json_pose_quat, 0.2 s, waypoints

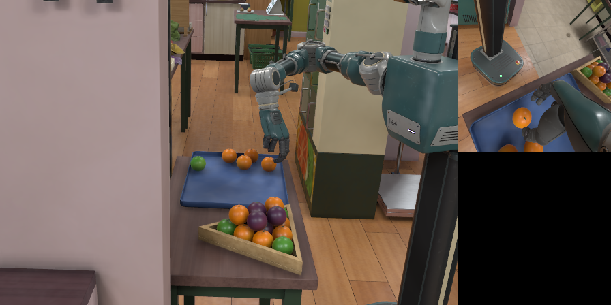R 332 -278 839, 5 -31 -95, -17 94 -31, 54, tips 15 12 124, 24 81 125, 6 81 125, -10 40 66, -22 40 59. Camera 973 1044 1419, -33 -87 -37, -94 34 3
{"arm": {"position": [0.332, -0.278, 0.839], "rotation": [0.009, -0.086, 0.984, -0.156], "gripper": 0.054, "thumb": [0.015, 0.012, 0.124], "index": [0.024, 0.081, 0.125], "middle": [0.006, 0.081, 0.125], "ring": [-0.010, 0.040, 0.066], "little": [-0.022, 0.040, 0.059]}}

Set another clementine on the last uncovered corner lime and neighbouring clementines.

{"arm": {"position": [0.332, -0.284, 0.820], "gripper": 0.045, "thumb": [0.015, 0.017, 0.124], "index": [0.024, 0.076, 0.125], "middle": [0.006, 0.076, 0.125], "little": [-0.021, 0.039, 0.059]}}
